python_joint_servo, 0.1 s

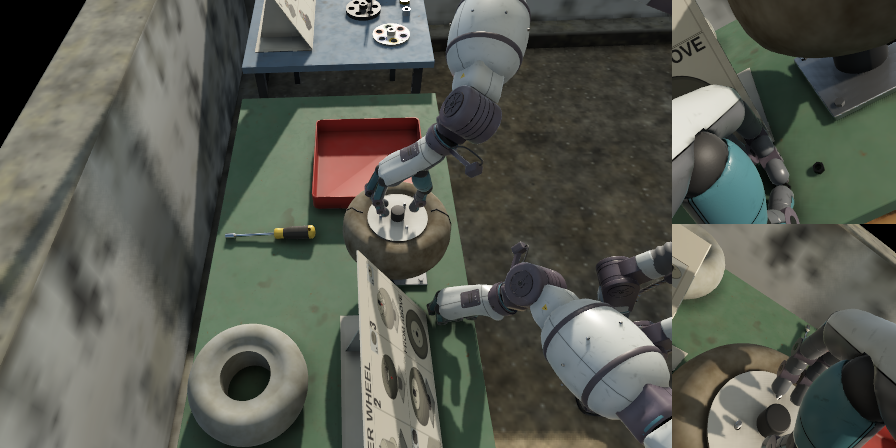R joints 133 29 -114 107 58 -64 89, 764 5 210, 0 1 -100, 100 1 0, 41, tips 22 27 153, 34 89 155, 9 89 154. L joints 92 56 -95 120 26 -60 87, 642 158 1, 0 -14 -99, -100 -2 0, 0, tips 24 -44 134, 27 -68 136, 9 -56 78. Torso joints 421. Base. Camera 840 686 1043, 5 -60 -80, -100 -3 -4
right.servo_j([2.320, 0.498, -1.989, 1.863, 1.017, -1.122, 1.561])
right.gripper.move(0.041)
right.move_thumb(0.022, 0.027, 0.153)
right.move_index(0.034, 0.089, 0.155)
right.move_middle(0.009, 0.089, 0.154)
left.servo_j([1.609, 0.979, -1.655, 2.099, 0.449, -1.040, 1.527])
left.gripper.move(0.000)
left.move_thumb(0.024, -0.044, 0.134)
left.move_index(0.027, -0.068, 0.136)
left.move_middle(0.009, -0.056, 0.078)
torso.move(0.421)
base.move(0.000, 0.000, 0.000)

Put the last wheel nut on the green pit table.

right.servo_j([2.310, 0.493, -2.004, 1.862, 0.994, -1.111, 1.580])
right.gripper.move(0.036)
right.move_thumb(0.022, 0.030, 0.153)
right.move_index(0.034, 0.087, 0.154)
right.move_middle(0.009, 0.087, 0.154)
left.servo_j([1.612, 0.980, -1.654, 2.102, 0.451, -1.042, 1.526])
left.move_thumb(0.024, -0.043, 0.134)
left.move_index(0.027, -0.069, 0.136)
torso.move(0.420)
